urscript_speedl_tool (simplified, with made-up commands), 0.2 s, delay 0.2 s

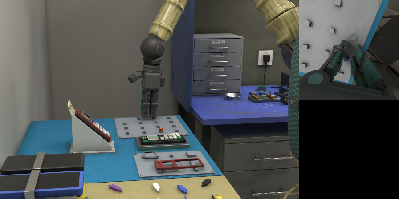R -3 409 1445, -6 100 -1, -16 0 99, 21. Camera 440, 0 25 97, 100 0 0

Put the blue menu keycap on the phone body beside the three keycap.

speedl(in_tool([0.000, 0.000, 0.000, 0.00, 0.00, 0.00]), a=5)
rq_move(241)
